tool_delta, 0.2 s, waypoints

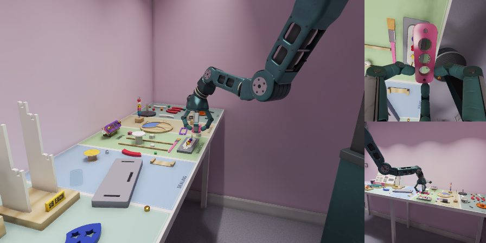R 69 347 975, 0 100 -5, 81 -3 -59, 39, tips 0 -31 137, 24 14 137, -20 12 135. Base. Camera 428, 1 30 95, 100 -3 0

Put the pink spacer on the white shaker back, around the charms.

R492478524500500508485t500503498i497496498m500497500 B500500500
